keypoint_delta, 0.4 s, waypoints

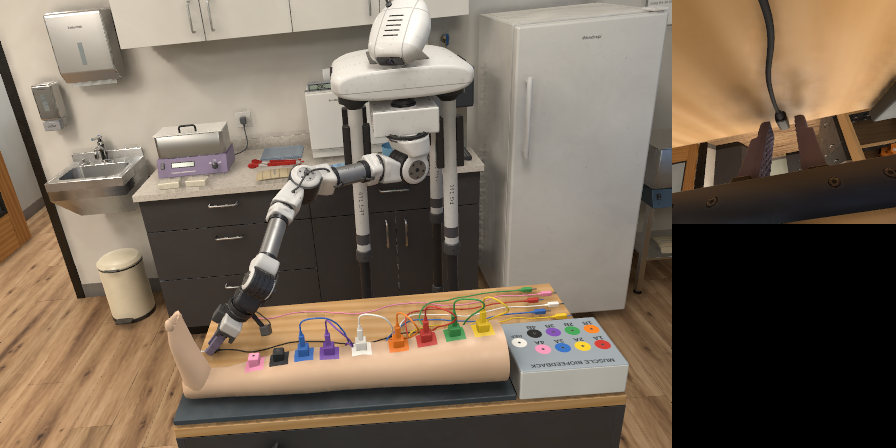R -395 832 1137, -65 76 0, 1 0 -100, 25. Base. Camera 1712, -4 42 91, 100 9 0

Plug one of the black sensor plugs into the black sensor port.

R500504501499501475499500525
